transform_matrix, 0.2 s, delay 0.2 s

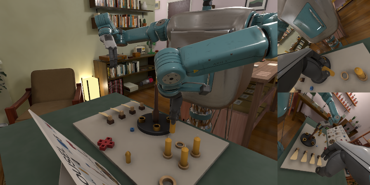R 407 -268 230, 0 0 -100, 42 91 0, 35, tips 15 22 124, 21 72 125, 4 72 125. L 436 115 105, -1 0 -100, 84 54 -1, 10, tips 15 -34 124, 24 -58 126, 6 -60 125. Base. Camera 842 393 382, -63 -69 -36, -74 68 -2
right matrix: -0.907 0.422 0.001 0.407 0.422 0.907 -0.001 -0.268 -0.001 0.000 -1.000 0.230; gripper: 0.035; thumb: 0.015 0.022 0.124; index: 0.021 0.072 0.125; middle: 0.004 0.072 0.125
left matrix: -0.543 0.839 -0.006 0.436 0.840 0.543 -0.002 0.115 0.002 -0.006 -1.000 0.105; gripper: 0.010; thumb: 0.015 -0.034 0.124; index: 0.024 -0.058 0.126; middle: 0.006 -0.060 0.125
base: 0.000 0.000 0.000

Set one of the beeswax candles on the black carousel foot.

right matrix: -0.907 0.422 0.001 0.407 0.422 0.907 0.000 -0.268 -0.001 0.001 -1.000 0.230; thumb: 0.015 0.021 0.125; index: 0.021 0.071 0.126
left matrix: -0.645 0.764 0.000 0.460 0.764 0.645 0.002 0.025 0.002 0.002 -1.000 0.125; gripper: 0.000; thumb: 0.017 -0.059 0.114; index: 0.021 -0.044 0.121; middle: 0.005 -0.049 0.120
